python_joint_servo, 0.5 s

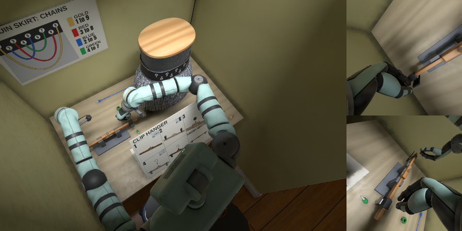R joints 87 52 -72 95 104 -73 12, 552 -103 852, 1 -28 -96, 36 90 -26, 2, tips 12 32 104, 18 46 106, 3 46 105. L joints 80 8 -6 42 79 -161 88, 594 143 848, -72 18 -68, -70 -17 69, 2, tips 13 -32 105, 18 -46 105, 4 -47 105. Torso joints 176. Base. Camera 140 122 1890, 22 -35 -91, -72 -68 9
right.servo_j([1.511, 0.906, -1.262, 1.658, 1.812, -1.282, 0.201])
right.gripper.move(0.002)
right.move_thumb(0.012, 0.032, 0.104)
right.move_index(0.018, 0.046, 0.106)
right.move_middle(0.003, 0.046, 0.105)
left.servo_j([1.391, 0.146, -0.102, 0.727, 1.381, -2.815, 1.534])
left.gripper.move(0.002)
left.move_thumb(0.013, -0.032, 0.105)
left.move_index(0.018, -0.046, 0.105)
left.move_middle(0.004, -0.047, 0.105)
torso.move(0.176)
base.move(0.000, 0.000, 0.000)

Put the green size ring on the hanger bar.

right.servo_j([1.741, 0.580, -1.488, 1.191, 2.069, -1.641, 0.689])
right.gripper.move(0.013)
right.move_thumb(0.012, 0.026, 0.104)
right.move_index(0.018, 0.053, 0.106)
right.move_middle(0.003, 0.053, 0.105)
left.servo_j([1.392, 0.147, -0.103, 0.725, 1.379, -2.811, 1.531])
left.move_middle(0.004, -0.046, 0.105)
